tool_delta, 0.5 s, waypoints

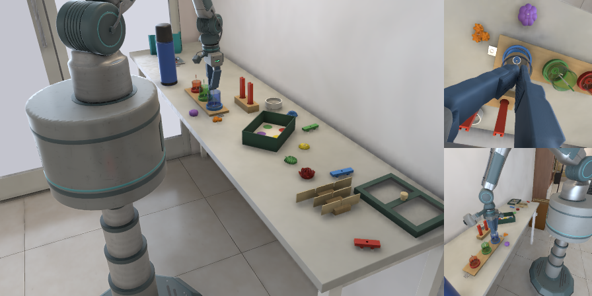R -58 586 1476, 0 100 0, -41 0 91, 1. Base. Camera 685, -2 51 86, 100 4 0

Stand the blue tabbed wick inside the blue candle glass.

R500500501500500500514 B500500500
